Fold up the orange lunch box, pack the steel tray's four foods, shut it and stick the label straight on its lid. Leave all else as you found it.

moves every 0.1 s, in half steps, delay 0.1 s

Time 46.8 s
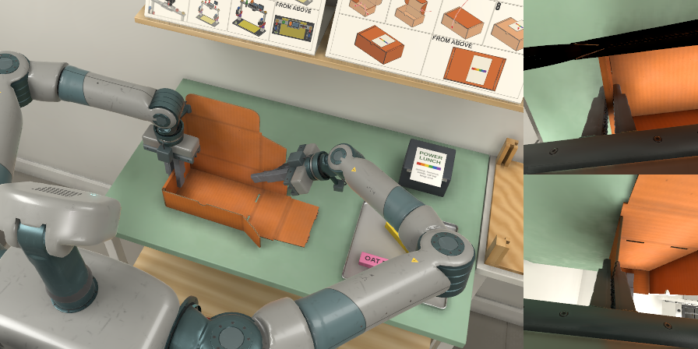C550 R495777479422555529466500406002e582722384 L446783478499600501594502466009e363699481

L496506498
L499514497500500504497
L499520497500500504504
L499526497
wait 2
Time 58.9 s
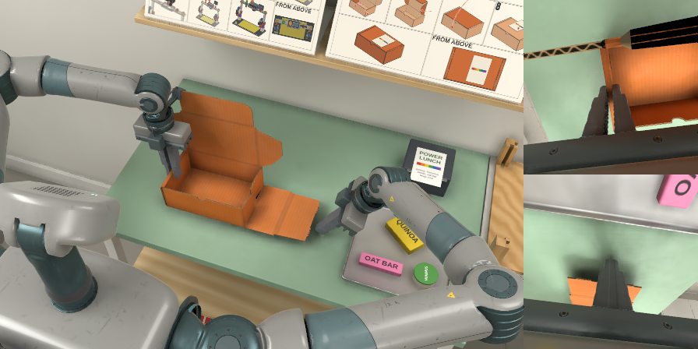C550 R536785445455588516466500406000e592705355 L445774478508600497594491466008e355697480

R472466509
R474444508500500496500 L501502498503500503500
R470428509497500492500 L503502497505500509500
R454416515496500489500e484448541 L506502496506500511500
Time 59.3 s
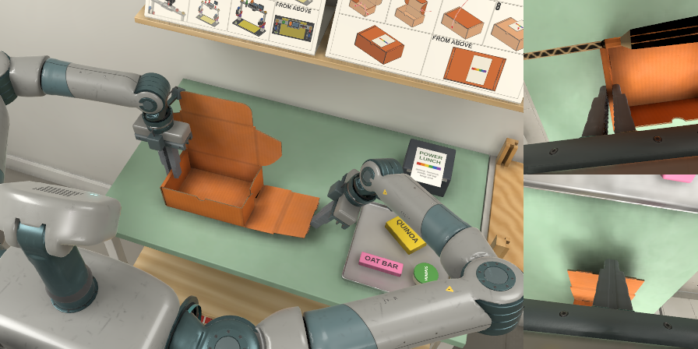C550 R532780446457589516466500406000e592703358 L445774478507600497594493466008e355697480

R439414519496500489500e478444554 L506502496506500511500
R428420525e472442562 L505502498505500509500
R418432527502494495500
R413448529517460492500
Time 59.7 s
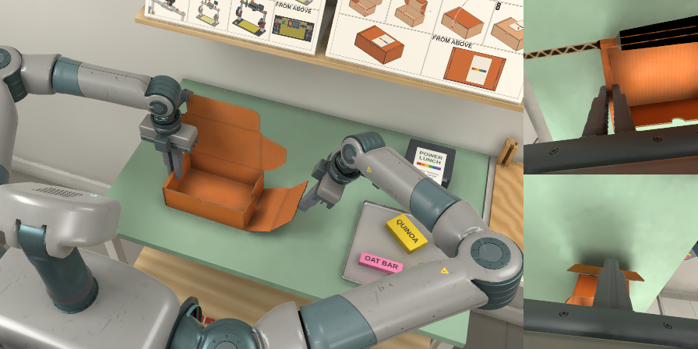C550 R523767450462591514466500406000e589695365 L446774478500600500594500466008e361695480

R407462531532424488500
R405474532546394485500e469500576
R405486532552378486500e469510574
R419500525557372486500e479524558
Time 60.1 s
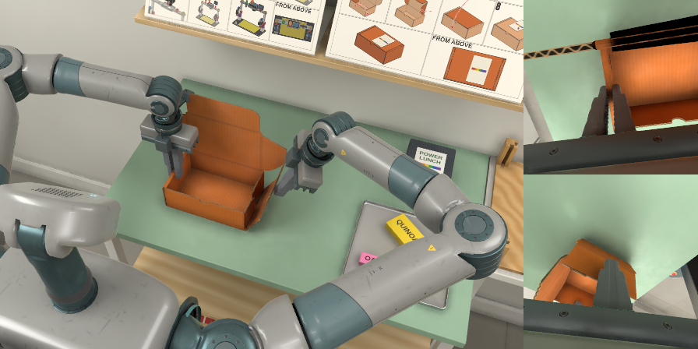C550 R508760455462591514507518402000e584691376 L446774478499600500594501465008e362695480

R436514520558372487540e483536547
R451530516560374487500
R459540513559382489540
R461538513544416493540
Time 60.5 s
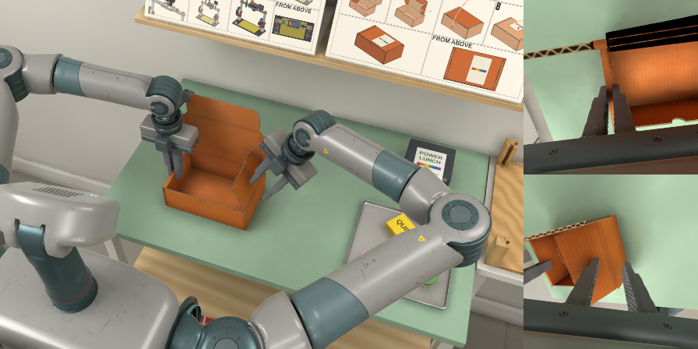C550 R498763459459590515569542441049e581695384 L446774478500600500594500465008e362695480

R460534511524452495525
R459534513509480495500 L498502499501498498500
R465540511500494491485
R475542507495500487500e470496548
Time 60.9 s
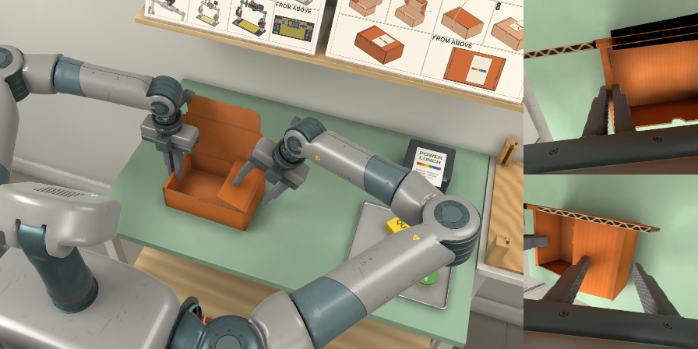C550 R492769461457589516583546470061e580702388 L446774478499600500594500465008e362695480

R488544501493500482496
R499540497492500474500
R502544496490500469492
R506538496488500464500
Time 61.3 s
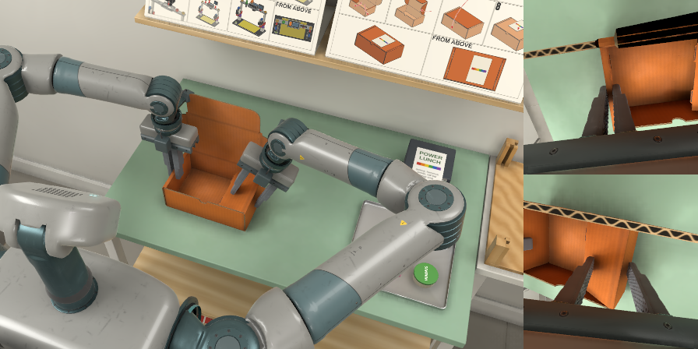C550 R491776461467594512588535468049e575700395 L446774478499600500594500465008e362695480

R507540494485500460490
R513534495486500459500
R513530495487500461489
R518520493488500468500
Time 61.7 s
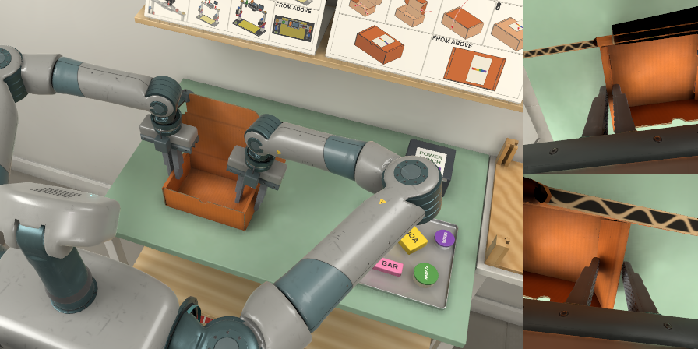C550 R492782461488599504593512466030e566696406 L446774478500600500594501466008e362695480

R516510494491500476490
R518500493494500484500
R518498493495500487490
R517498492496500489490
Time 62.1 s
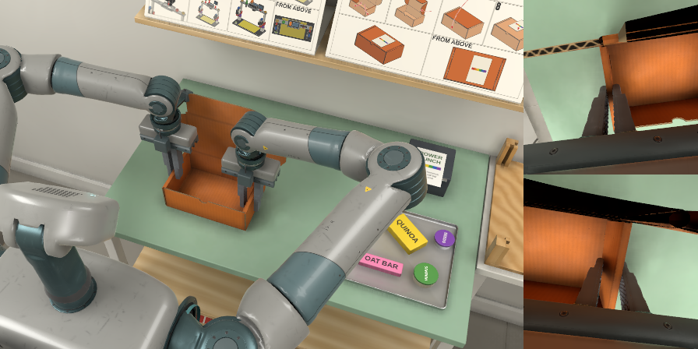C550 R493783460499600500594501466023e560693411 L446774478500600500594500466008e362695480

R514498493498500490490
R510498493499500493491
R506500496498500495492
hold
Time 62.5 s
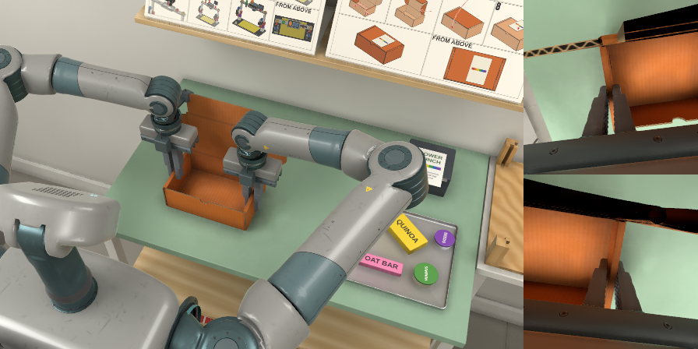C550 R495782460501600500594499466009e560692411 L446774478500600500594500466008e362695480

hold
R501506498e489498510
R501514498500500496497e489500510
R499520497500500496504
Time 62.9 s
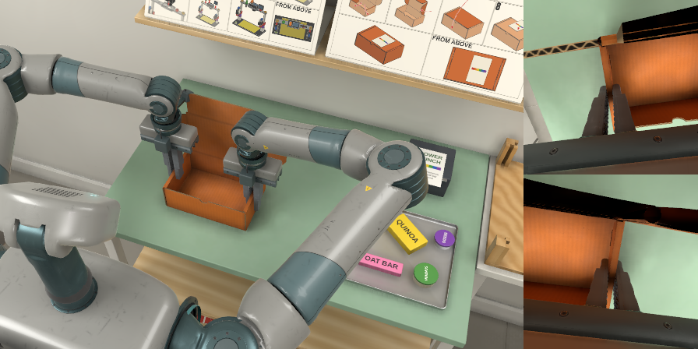C550 R495782460501600499594498466009e560692411 L446774478500600500594500466008e362695480

R499526497
R499528497
hold
hold
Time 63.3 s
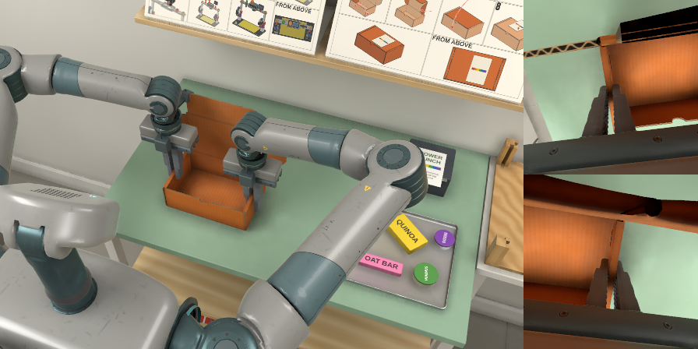C550 R495783460502600500594498466009e560692411 L446774478500600500594500466008e362695480

hold
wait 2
R499510497497500497519
R496492498
R497452501497500497500
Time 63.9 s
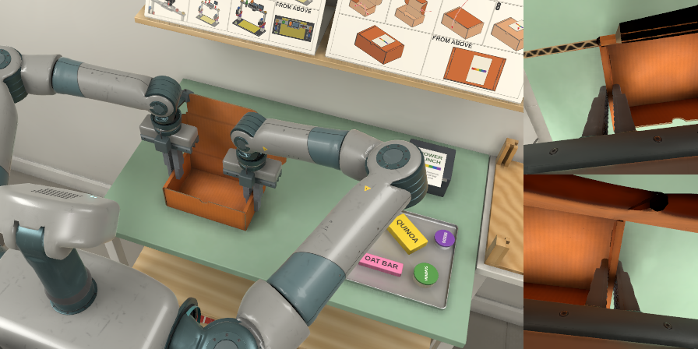C550 R495783459502600500594498466020e560692412 L446774478500600500594500466008e362695480

R498406499498500495500
R502386496497500488500
R507388494495500482500e465424504
R517420492493500482500e469442506
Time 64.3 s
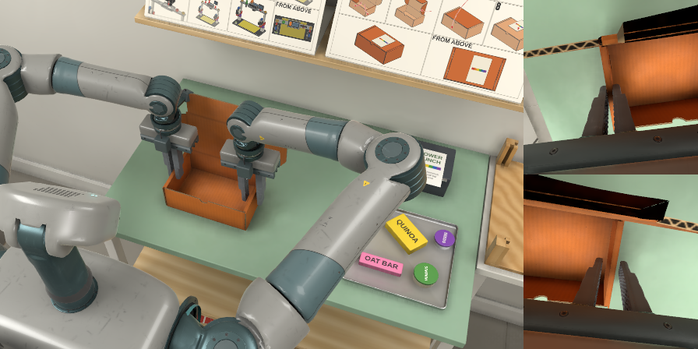C550 R495773460505600498594495466028e558686412 L446774478500600500594500466008e362695480

R527460488493500482500e478464506
R523502488
R515528491497500492500
R506540496
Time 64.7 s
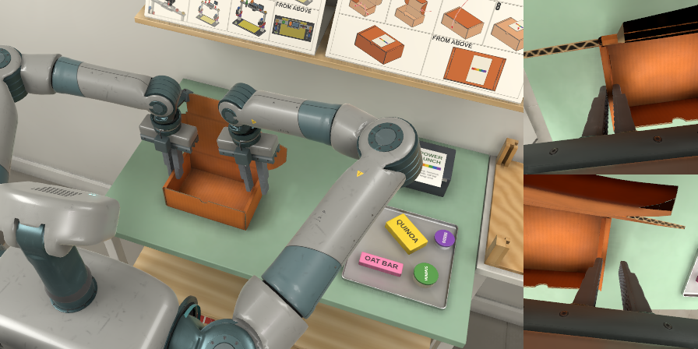C550 R498764459515599495593484466028e554678412 L446774478500600500594500466008e362695480

R501542498
R501530498
hold
hold
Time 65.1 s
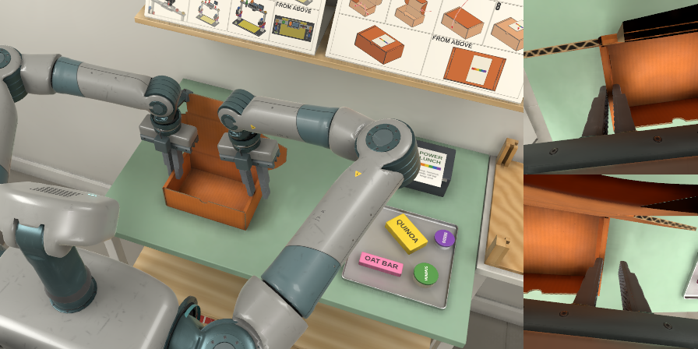C550 R499768458516599495593483466027e554680413 L446774478500600500594500466008e362695480

hold
R507484494 L501502498500500500527
R518450488498502499540 L501494498
R553440469503510499540e541466446 L500446500
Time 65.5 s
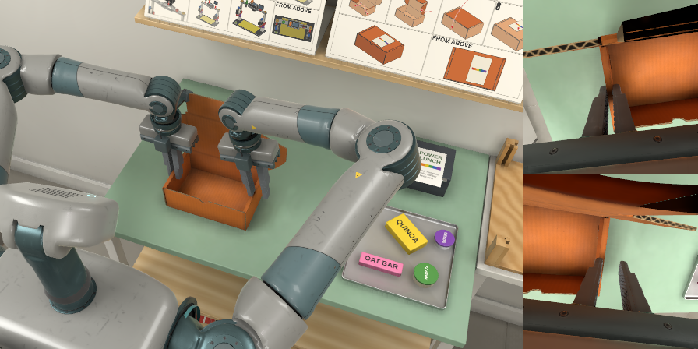C550 R499768458516599495593483466028e554680413 L446774478500600500594500466010e362695480

R593450449506518501540e573474414 L495390502501504498500
R624480432510524502512e598496388 L481372504502520490500
R637504427510526502500e608518375 L467392511502540477500
R638514430508524501500e600528374 L451432518501566463500
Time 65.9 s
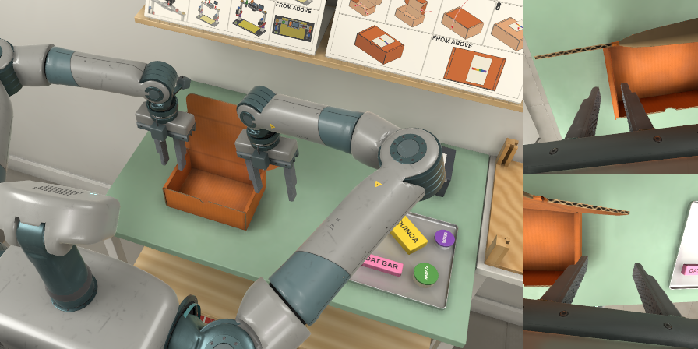C550 R511761452515599496590485459076e564676401 L445762479502600500593498463035e359689479

R635518433508524501500e589534373 L441464524501584452500
R627516436506524501500e577534375 L440484526504592447500
R622516436506522501500e568538375 L444494528505592443500
R622516438508522501500e557538376 L455496533511588439521
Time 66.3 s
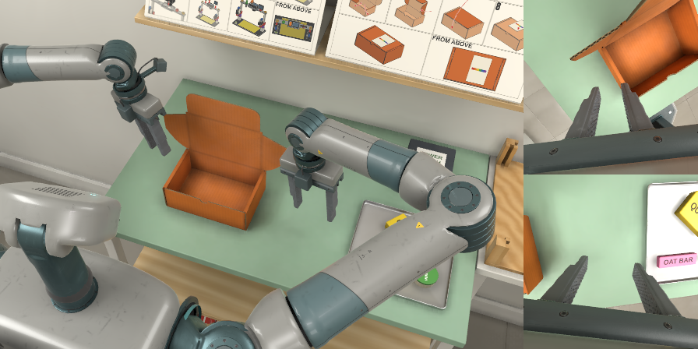C550 R534764441513599499583489446076e580681379 L437753482525597495568479429035e336694474

R622516438508522501500 L466500542521578433500
R621516440508522501500 L476500549528570427500
R616514440506522501500 L481500553531562424500
R611514442506520501500 L485500554533556425500
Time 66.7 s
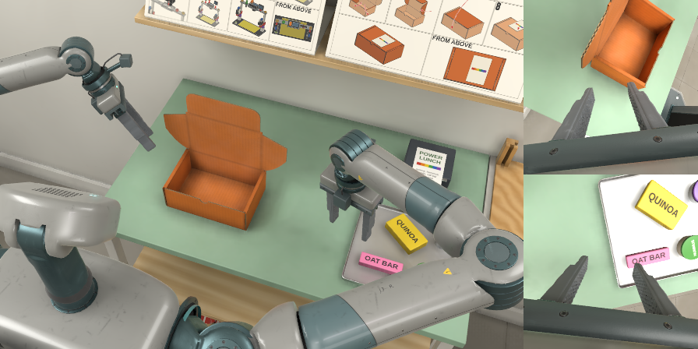C550 R553766432512599502576493436076e589688358 L431753488553583485519471406056e317709466

R613516443506520501500 L491500560532552427500
R623516439507522499500e514542388 L498500574532550429500
R635518433509524500500 L513500595525544439500
R643518430509526500500 L534500620518528460500e602552556
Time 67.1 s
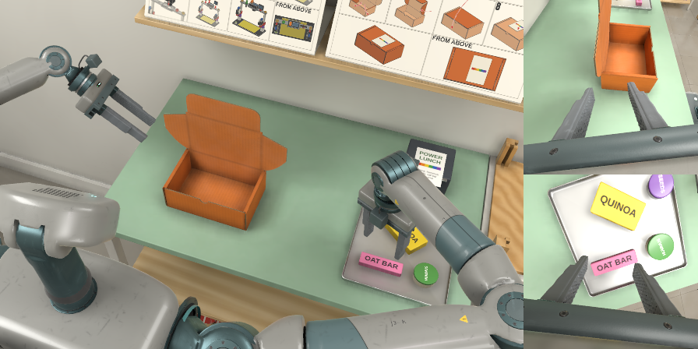C550 R572769422511599505568496427076e593696339 L429753498577559476479488403056e311723461

R628518434508522501500 L545500621510514478500e615526562
R586512455504516500500 L538498582e586506547
L521498542
hold
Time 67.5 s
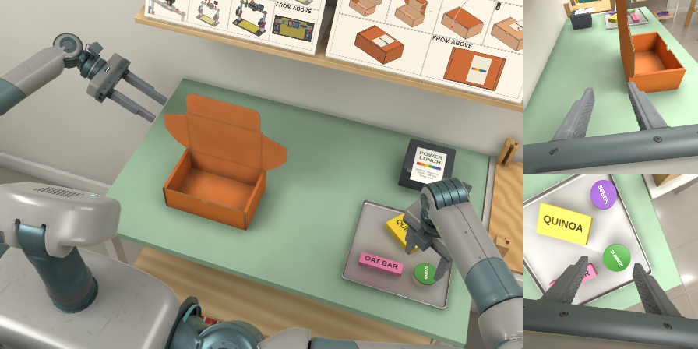C550 R593772413511599508559500419076e593703322 L435754516583547469466499406056e327730469

hold
hold
hold
hold
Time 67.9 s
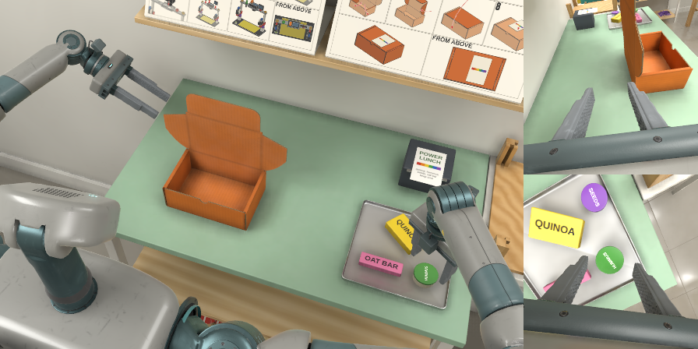C550 R595772412512599508557500418076e593704321 L436753518583547470466500406056e328729470

R499498497
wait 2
L499498497
R501498498
hold
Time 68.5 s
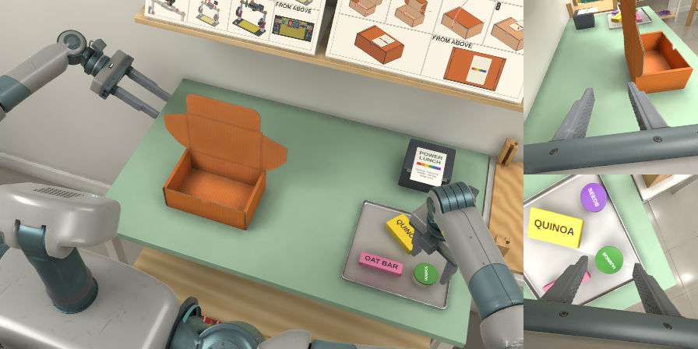C550 R595772411512599508557500418076e593704321 L436754518583547470466500406056e328729471

hold
hold
R496530498
R496558500
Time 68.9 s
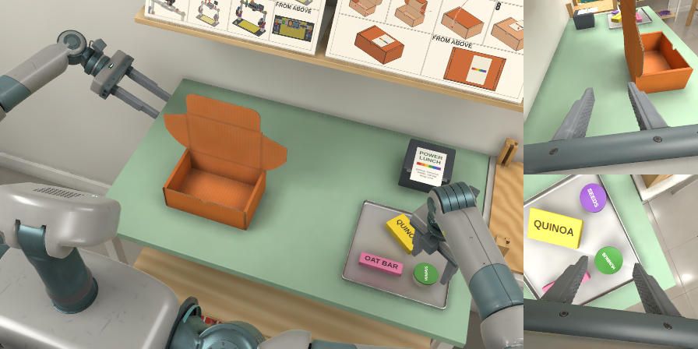C550 R595772411512599508557500418076e593704321 L436753518583547470466500406056e328729471

R494568499
R496554498
R496532498
R498516499
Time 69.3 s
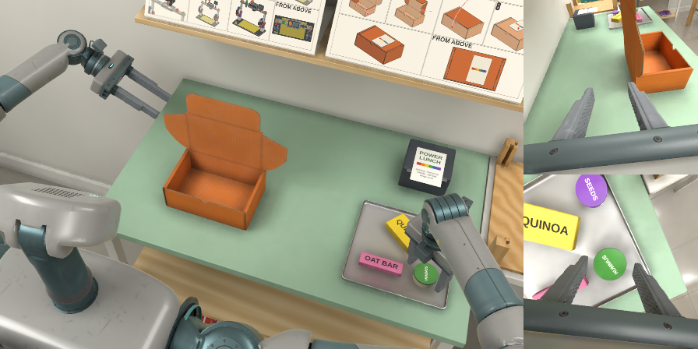C550 R594782412512599508557500418076e594706322 L436754518583547470466500406056e328729471

hold
hold
hold
R499498497500500500473
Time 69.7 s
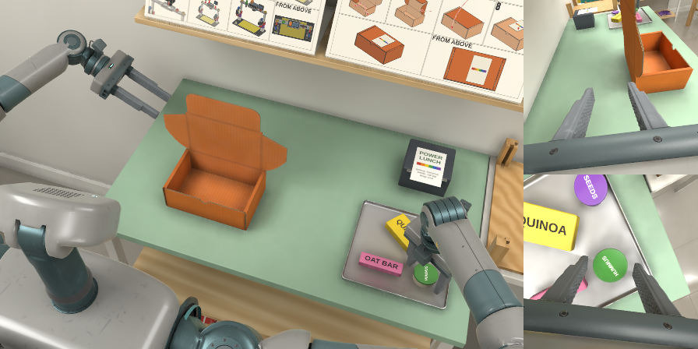C550 R594784412512599508557500418076e594706322 L436753518583547470466500406056e328729471

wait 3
R498498499
hold
hold
R489446504
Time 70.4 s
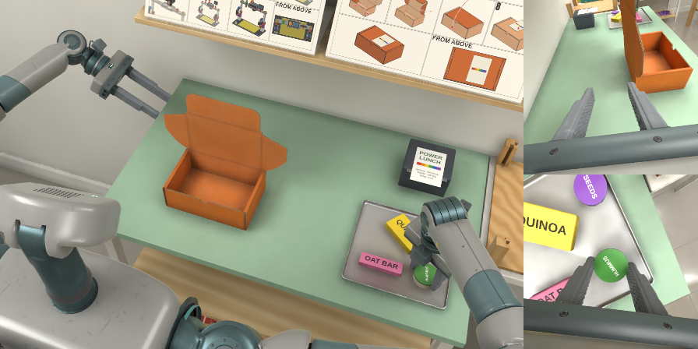C550 R595784411512599508557499418054e594706322 L436754518583547470466500406056e328729471

R472400514502498501500e499468517
R431388533499490502500
R388412551497484503500
R358446564495478502500
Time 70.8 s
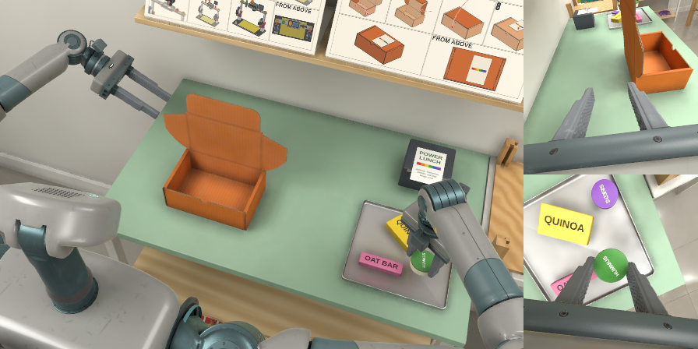C550 R588771415511599508560500420054e594703323 L436753518583547470466500406056e328729471

R343464573494476504500e492440626
R341474574496476505500e483440637
R338476575496478505500e474436642
R336478574498478505500e466444647
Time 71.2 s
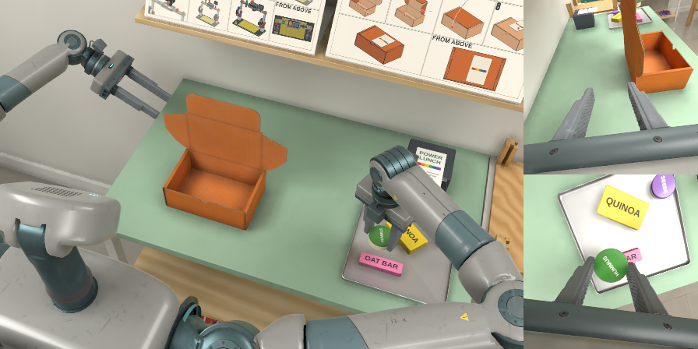C550 R564765427509599506569498428054e593693342 L436754518583547470466500406056e328729471

R335476576498478505500e454448653
R335478576498476505500e443450654
R335478576496476505500e431454655
R336480574496476505500e421460653
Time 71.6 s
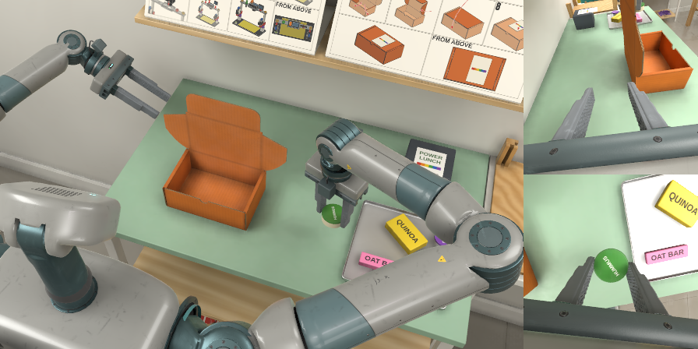C550 R538761439506600505578498437054e586684366 L436754518583547470466500406056e328729470

R335482576498478505500e412468649
R334490573501476503500e406474642
R334498573506476501500e398482636
R335504571509476500500e391488629
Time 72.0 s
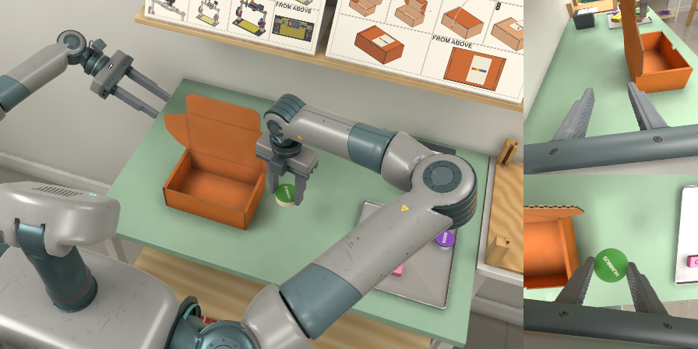C550 R511759452505600504586498448054e573677390 L436754518583547470466500406056e328729470

R335508571512476499500e385494622
R337510572512474499500e377498616
R343510568512476499500
R387506548509482500500
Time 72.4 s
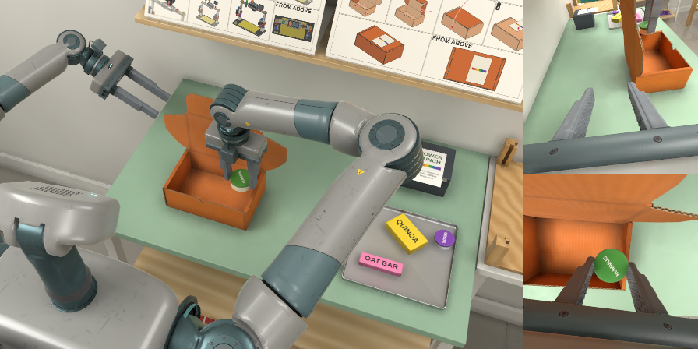C550 R485760464505599510592499460054e554675411 L436754518583547470466500406056e328729470

R438502527
hold
R497498501
hold
